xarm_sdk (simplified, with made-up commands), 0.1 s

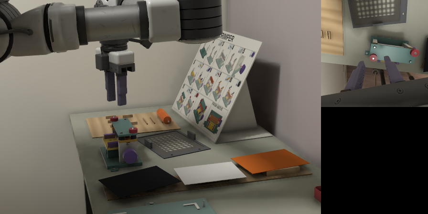R 461 322 860, -1 0 -100, 46 -89 -1, 42. Base. Camera 429 -958 1191, 10 96 -27, 99 -12 -3
arm.set_servo_cartesian([461.2, 321.8, 860.3, -179.6, 0.4, 27.4])
arm.set_gripper_position(326)
base.move(0.0, 0.0, 0.0)

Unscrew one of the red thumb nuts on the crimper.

arm.set_servo_cartesian([458.2, 321.9, 853.2, -179.6, 0.3, -2.2])
arm.set_gripper_position(247)
base.move(0.1, 0.0, 0.0)
